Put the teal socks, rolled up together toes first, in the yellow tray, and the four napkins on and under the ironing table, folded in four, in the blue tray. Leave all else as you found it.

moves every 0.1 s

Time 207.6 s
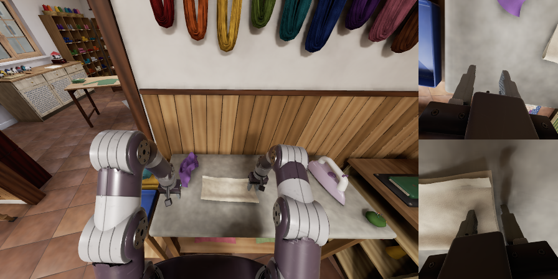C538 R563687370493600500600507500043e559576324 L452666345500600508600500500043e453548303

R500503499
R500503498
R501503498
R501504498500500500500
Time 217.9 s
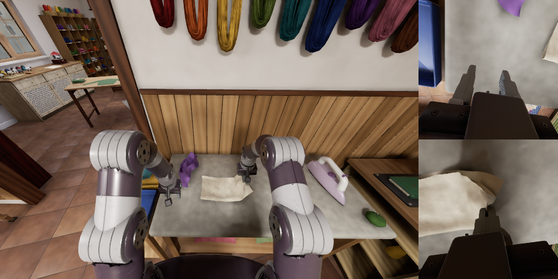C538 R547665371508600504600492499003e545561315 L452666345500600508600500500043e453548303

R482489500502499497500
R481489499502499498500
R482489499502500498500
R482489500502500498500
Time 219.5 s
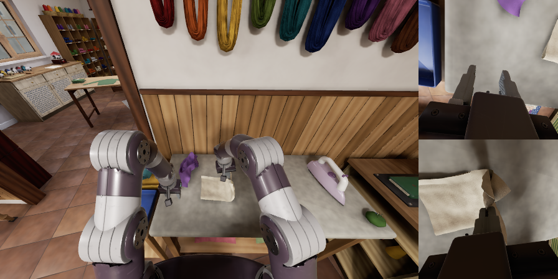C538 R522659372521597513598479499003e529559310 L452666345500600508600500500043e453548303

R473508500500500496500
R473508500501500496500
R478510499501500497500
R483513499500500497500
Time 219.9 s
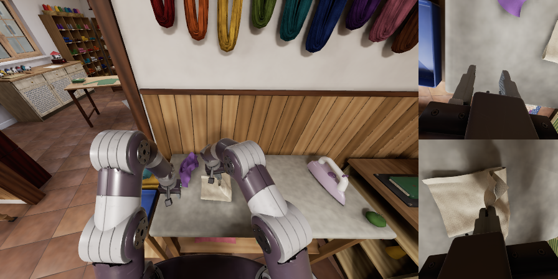C538 R511663372526595514596473499003e521564312 L452666345500600508600500500043e453548303

R485514499500500498500
R484514499500500498500
R484514499500499497500
R485515499
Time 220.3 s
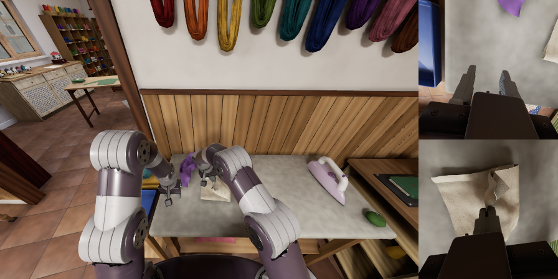C538 R504669373531594513595469500003e514571314 L452666345500600508600500500043e453548303

R486518499501500499500
R487521499
R487522499
R488521499
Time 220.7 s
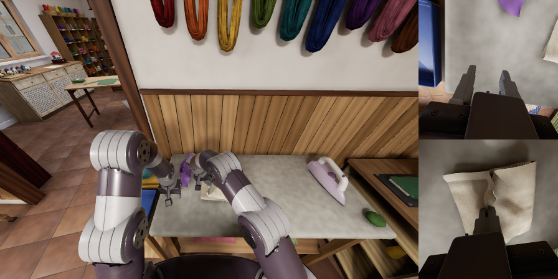C538 R497678373531594513595468499003e509579317 L452666345500600508600500500043e453548303

R490521499
R493519499
R498512499
hold
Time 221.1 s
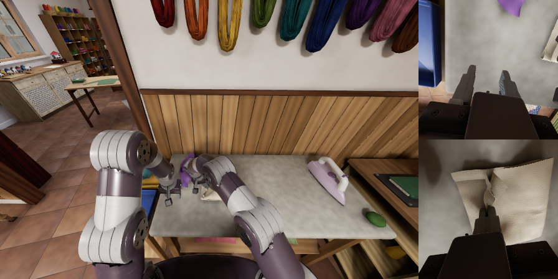C538 R494684373531594514595469499003e506585318 L453666345500600508600500500043e453548303

R502500498
hold
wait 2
R501499499500500501513
R500499499500500503531
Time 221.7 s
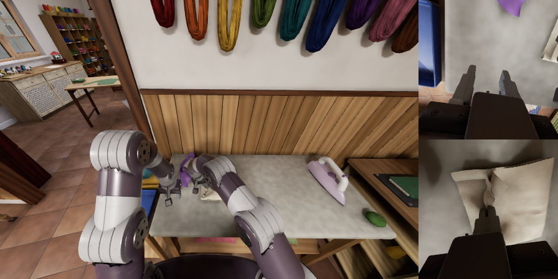C538 R494684373531594514595469499005e507585318 L453666345500600508600500500043e453548303

R498499499500500506500
R496499498500500510517
R494500498500500514500
R493501498500500515500
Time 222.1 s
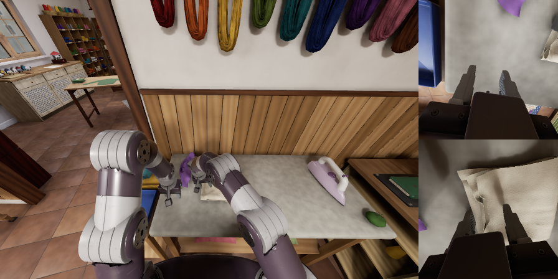C538 R492684374520597514598480499050e510582318 L453666345500600508600500500043e453548303

R491500498500500512500
R489500498500500508500
R489501499500500506500
R489501499500500506503
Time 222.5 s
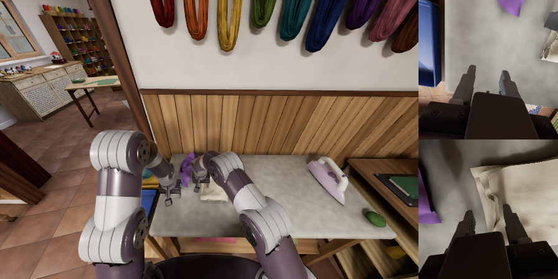C538 R488684374505599514600495499050e511580318 L452666345500600508600500500043e453548303

R491498498500500506500
R494493498500500505500
R500485497
R504478495499500501500
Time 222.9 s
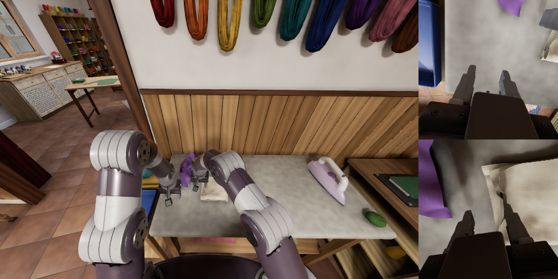C538 R484681373497599514600503499053e512578317 L452666345500600508600500500043e453548303

R506475494497500501500
R509475494
R523479491498500499500
R538483486498500498497
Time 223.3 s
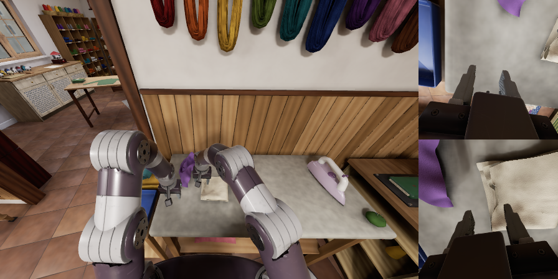C538 R489671371497599511600503499053e517570314 L453666345500600508600500500043e453548303

R547485483498500498500
R549485483498500498500
R549485483498500498500
R548486483498500498500
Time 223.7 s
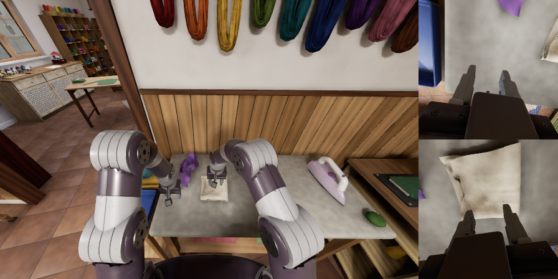C538 R509664364499600509600501499050e527559309 L452666345500600508600500500043e453548303

R550492484
R552499484
R554502484
R554502484
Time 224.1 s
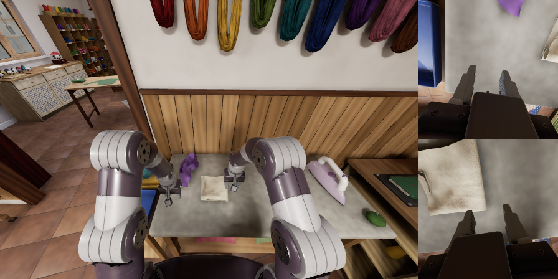C538 R530662358499600508600501499050e539554304 L452666345500600508600500500043e453548303

R554502484
R554502484
R554502485
R550502486
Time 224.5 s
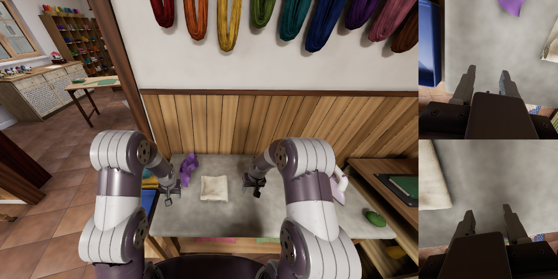C538 R552663352499600508600501499050e550552301 L452666345500600508600500500043e453548303

R533502490
hold
hold
R501501499
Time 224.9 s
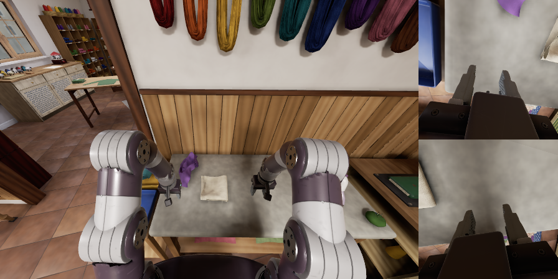C538 R560663349500600507600500499050e553551300 L452666345500600508600500500043e453548303

hold
hold
R503501499
R503501499
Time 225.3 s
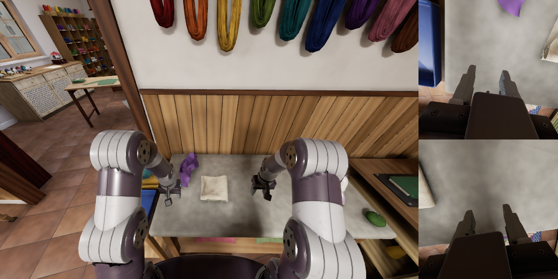C538 R560663349500600507600500499050e554552301 L452666345500600508600500500043e453548303

hold
hold
R511501492 L515500516501500500500
R520501486 L529501533502500500500
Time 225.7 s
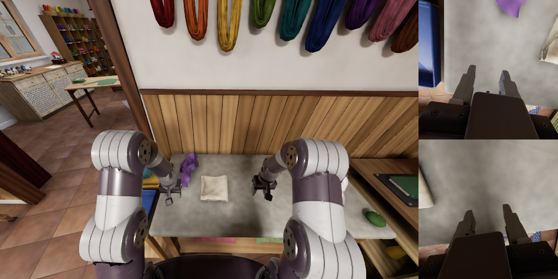C538 R562663348501600507600499499050e555551300 L454666348500600509600500500043e454549304

R525502483 L535501541503500500500
R525502483 L535501541503501500500
R523502484501500501500 L534501540503501500500
R521502484 L535501537503500500503
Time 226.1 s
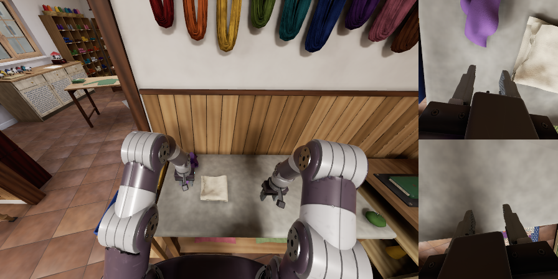C538 R571664342500600508600500499050e559551296 L466667363500599512600500500043e461556312

R514501489 L540504523503500500500
L545506508503500501500
L547507500
L548507498502500501500
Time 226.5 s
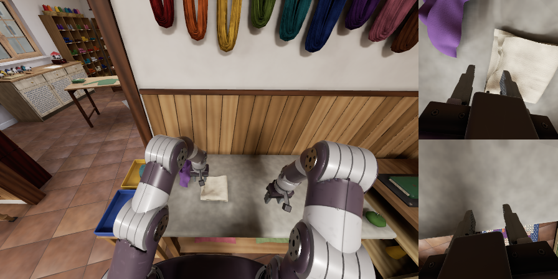C538 R575664339500600508600501499050e561550295 L486669372498599515600502500046e472562315

L548508498503500502500
L548508498
L547508498502501501500
L547507498502501501503
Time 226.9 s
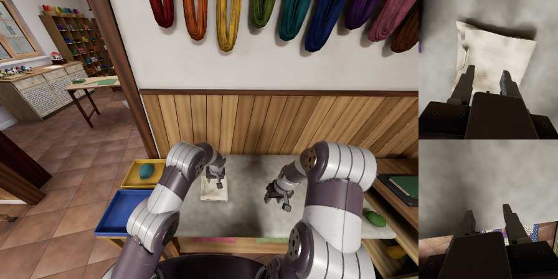C538 R575664339500600508600500500050e561550295 L506672372495598518600505500046e484568315

L547507498502500501500
L544508498502500501500
L530512499502500501500
L514516499
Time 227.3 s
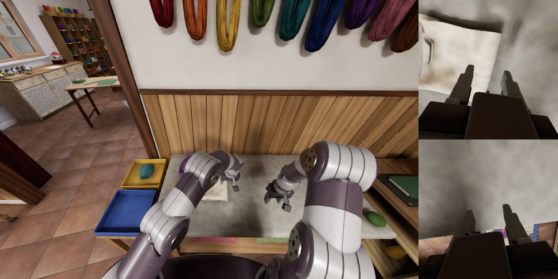C538 R575664339500600508600500500050e560550295 L522676372493598520600508500049e494577314

L506518499
L504517498
L502513498
L499508499
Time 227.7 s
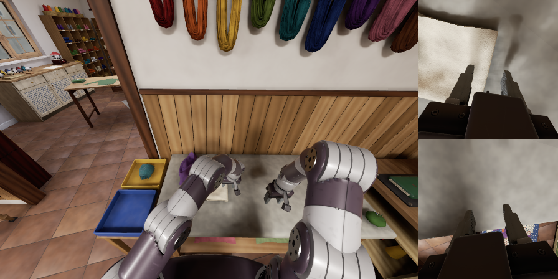C538 R575664339500600508600500500050e561550295 L524683371493598521600507500049e497582315

L498506499
L497506499
L497506499
L498506498
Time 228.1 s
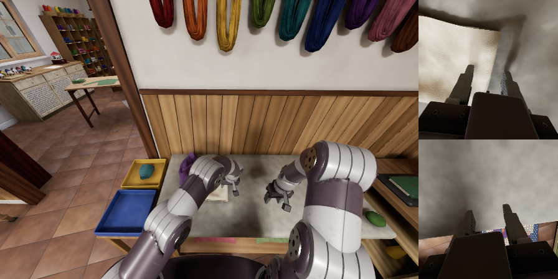C538 R575664339500600508600500499050e561550295 L523685372493598521600507500049e496583316

L499504498
hold
hold
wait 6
L501501499
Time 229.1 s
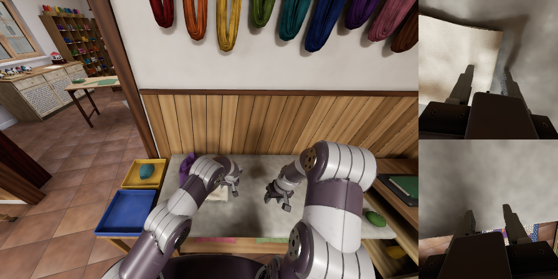C538 R575664339500600508600500499050e561550295 L522686372493598521600507500049e496584316

L501502499
L500503499
L500503499
hold
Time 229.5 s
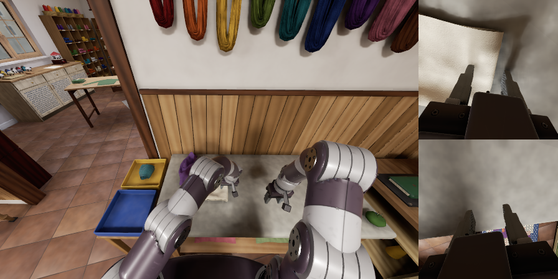C538 R575664339500600508600500499050e561550295 L522687372493598521600507500049e496584317

L501502499
hold
R501501499 L500503499500500500496
L498502499
L496502499500500501495
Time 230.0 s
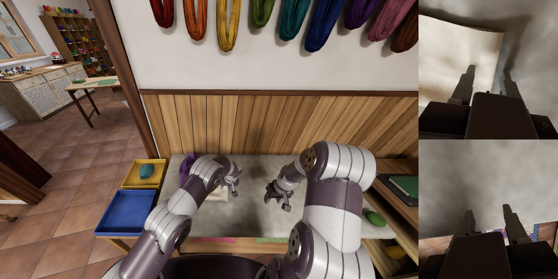C538 R575664339500600508600500499050e561550296 L522687372494598521600506500045e496584317

L495502499500500502500
L495502499500500502495
L495502499500500503500
L495502499500500503495
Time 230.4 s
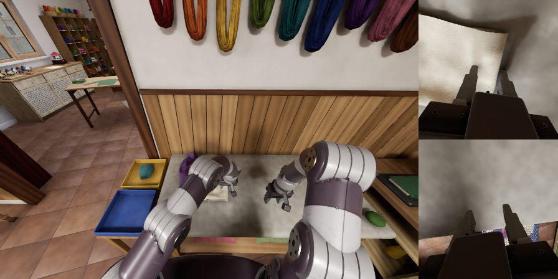C538 R574664339500600508600500500050e561550296 L520687372492598520600508499036e495584317

L495502499500500504500
L494502499500500505495
L495502499501500505500
L495502499501500506495
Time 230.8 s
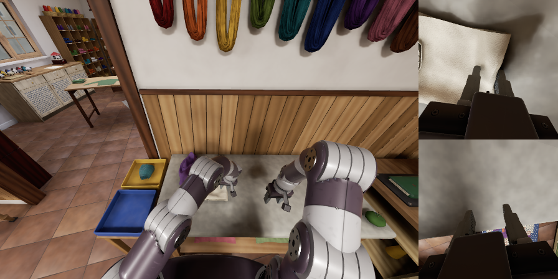C538 R574664339500600508600500499050e560550296 L519687372488597521599513499028e496584317

L495502499500499507500
L496502499500499506495
hold
L498502499500500502495
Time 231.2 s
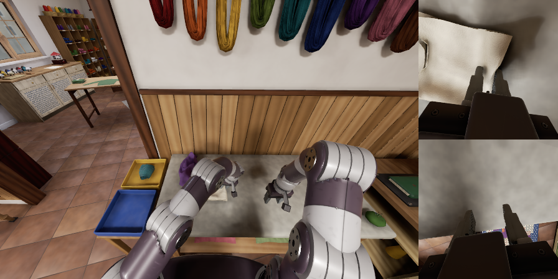C538 R574664339500600508600500500050e560550296 L518687372481596521598519500020e497586317

hold
L499502499500500501495
hold
L500501499501500500497
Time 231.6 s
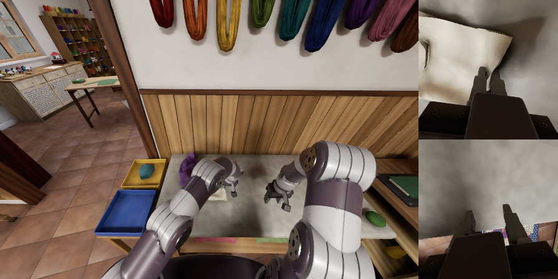C538 R574664339500600508600500500050e561550295 L517687372481596520598520500011e497586317

hold
L500501499500500501497
L501502499500500501500
L501502499
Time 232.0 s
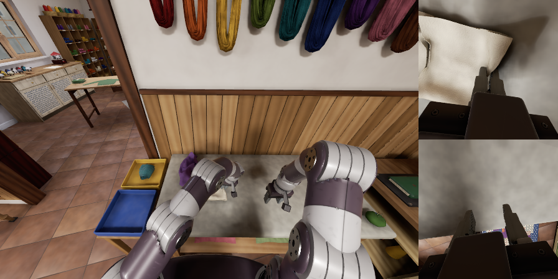C538 R575664339500600508600500499050e561550295 L517687372480596521598520500008e498586317

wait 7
L501500499
hold
hold
L500499499
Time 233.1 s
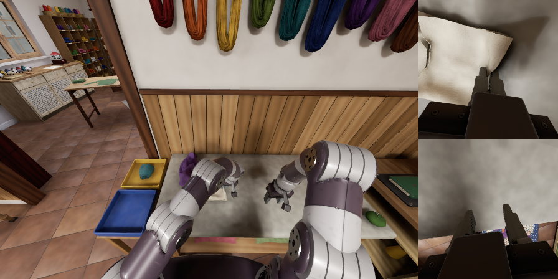C538 R575664339500600508600500499050e561550295 L517687372480596520598520500008e497586316

hold
L500498499
L498492498
L495485498499500498500
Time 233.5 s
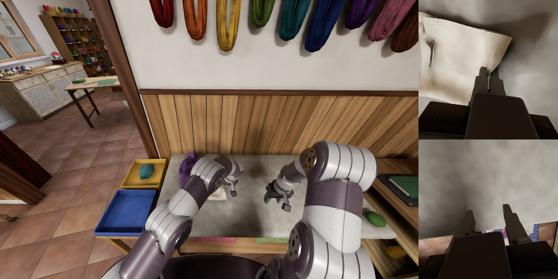C538 R574664339500600508600500499050e561550295 L516684372481596520598520500008e497585316

L494483497499500497500
L494482497499500497500
L494483497498500497500
L494482498498500497500
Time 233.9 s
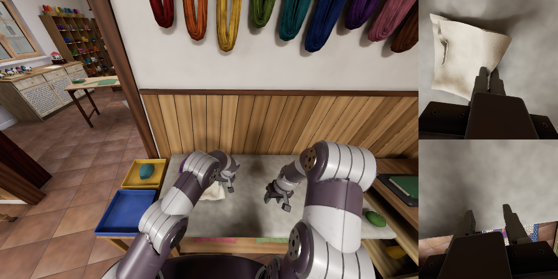C538 R575664339500600508600500500050e561550295 L513677371486597518599514499008e493577315

L490480497498500497500
L487477496497500497500
L485475495496499497500
L484475495497499497500
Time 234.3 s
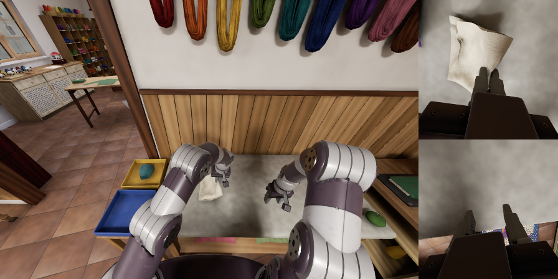C538 R575664339500600508600500499050e561550295 L507666370491599514600509500008e486568313

L484475495497500497500
L485475495497500497500
L484476493497500497500
L482477490497500498500
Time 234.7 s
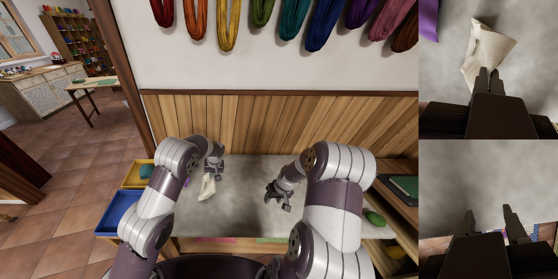C538 R575664339500600508600500499050e561550295 L500656367496599510600504499008e479559310

L482478489497500498500
L482477488497499498500
L482477488497499498500
L480479488498500499500
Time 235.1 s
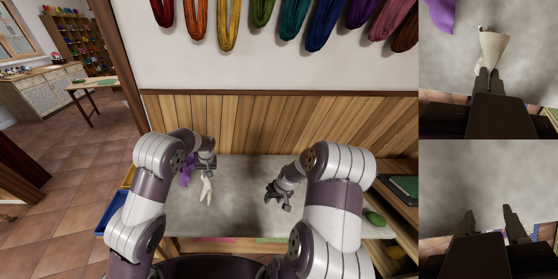C538 R575664339500600508600500499050e561550295 L492646363500600506600500500008e471551304

L470487486498500500500
L459495483498500500500
L452498482498500500500
L451499482498500501500
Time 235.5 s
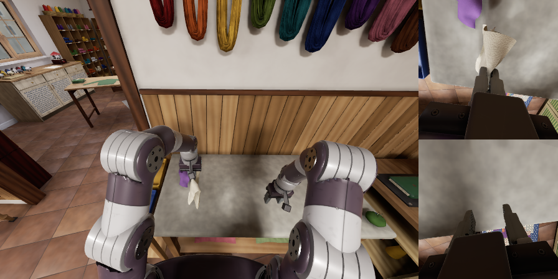C538 R575664339500600508600501500050e561550295 L473643357501600504600499499008e462545298

L451499482498500501500
L452499481498500501500
L452499481498500502500
L455499483498500502500
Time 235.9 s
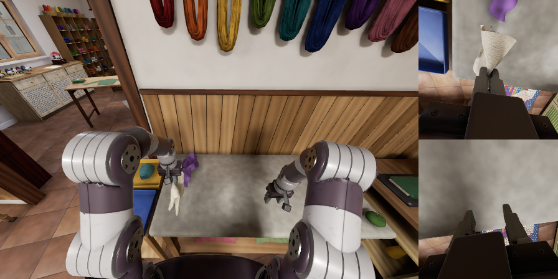C538 R575664339500600508600501499050e561550296 L453643349501600502600499499008e453541292

L472499489
L491500495499500501500
L500501498
hold
